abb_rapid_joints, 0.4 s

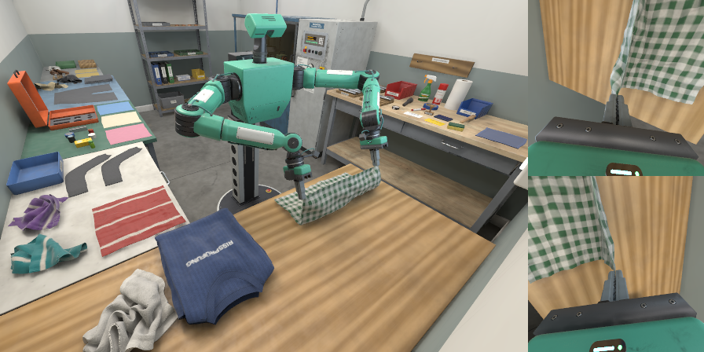R joints 91 44 -100 99 -116 67 -26, 700 -234 971, 46 -2 -89, 89 -2 46, 2. L joints 95 42 -106 96 68 -62 -30, 713 223 973, 46 -1 -89, -89 2 -46, 2. Torso joints 661. Base. Camera 1184 -765 1555, -66 48 -58, 57 82 3
T_ROB_R: MoveAbsJ [90.8,44.0,-100.4,98.5,-116.3,66.6,-26.3], vmax, fine, tool0;
T_ROB_R: g_MoveTo 1.8;
T_ROB_L: MoveAbsJ [94.9,41.9,-105.8,95.7,68.1,-61.5,-29.7], vmax, fine, tool0;
T_ROB_L: g_MoveTo 2.4;
Set_torso [660.8];
Set_base [0.0,0.0,0.0];

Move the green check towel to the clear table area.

T_ROB_R: MoveAbsJ [87.4,47.8,-102.1,110.1,-129.2,68.8,-11.4], vmax, fine, tool0;
T_ROB_R: g_MoveTo 3.0;
T_ROB_L: MoveAbsJ [91.9,44.9,-107.1,101.8,58.2,-57.1,-25.9], vmax, fine, tool0;
T_ROB_L: g_MoveTo 4.5;
Set_base [-0.1,0.1,0.0];
